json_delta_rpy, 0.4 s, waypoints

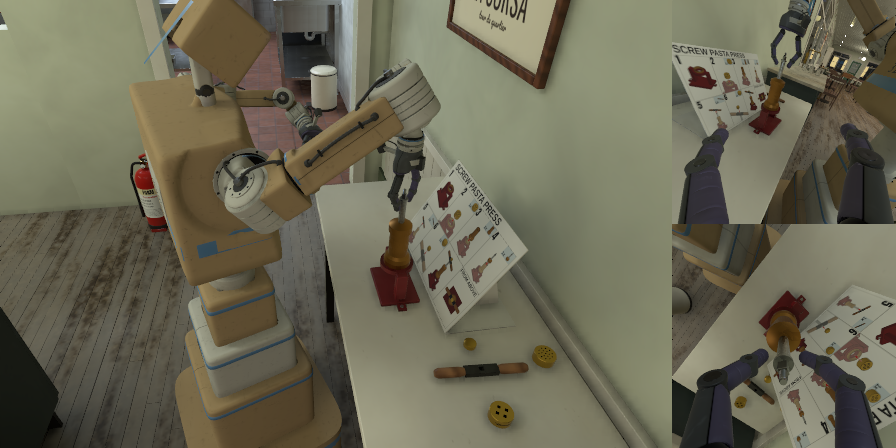R 414 -183 292, 0 1 -100, 93 38 0, 35, tips 0 -26 146, 0 25 146. L 386 180 256, -2 -98 -18, -94 -4 33, 126, tips 0 75 146, 0 -74 147. Base. Camera -142 -889 886, 37 71 -60, 89 -46 0

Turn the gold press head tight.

{"right": {"position": {"x": -0.3, "y": 0.0, "z": 5.9}, "rotation": {"roll": -0.4, "pitch": -0.2, "yaw": 47.3}, "index": {"index_x": 0.0, "index_y": 0.2, "index_z": 0.1}}, "left": {"position": {"x": 0.3, "y": 0.4, "z": -0.2}, "rotation": {"roll": 0.1, "pitch": -0.1, "yaw": 0.0}}}
